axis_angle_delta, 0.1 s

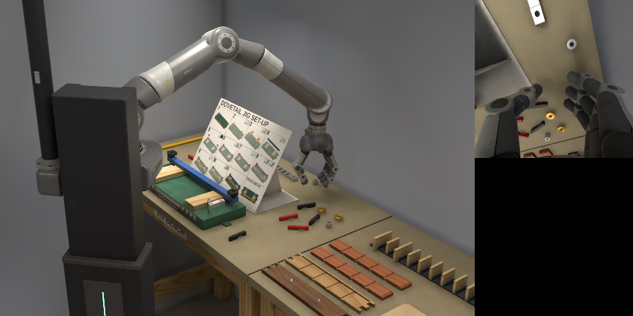R 459 -548 69, -1 0 -100, 33 -94 0, 44, tips 0 -35 176, 30 32 178, 0 33 178, -30 32 178. Base. Camera -1614 -621 1053, 90 15 -40, 17 -99 0

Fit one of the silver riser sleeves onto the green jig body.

position: 4.8 0.0 -0.4; rotation: 0.01 -0.04 1.00 13.8; gripper: 4.4; thumb: 0.0 0.0 0.0; index: 0.0 0.0 0.0; middle: 0.0 0.1 0.0; ring: 0.0 0.0 0.0
base: 0.0 0.0 0.0
